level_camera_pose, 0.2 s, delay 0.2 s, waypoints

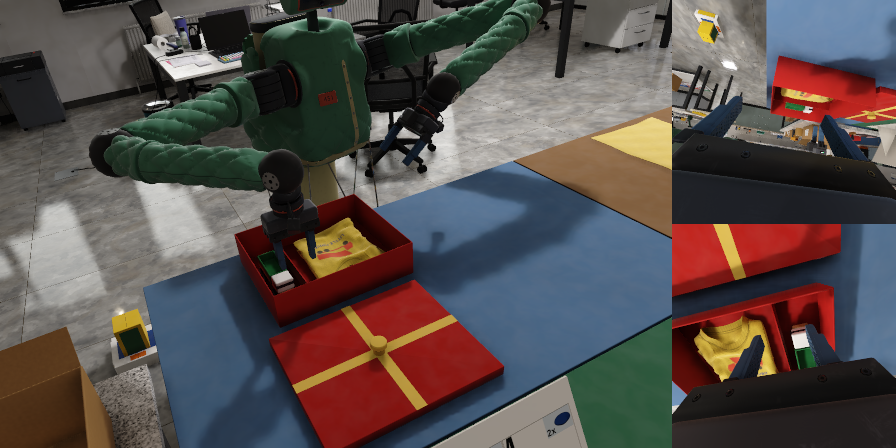R -149 627 873, 0 100 0, -90 0 -44, 59. L 104 573 1244, -67 67 -32, 43 0 -90, 110. Camera 761, -5 53 84, 99 10 0
R463657468500600500410500456059 L526643561433567468543500410110

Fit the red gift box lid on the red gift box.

R470657460500600500410500456059
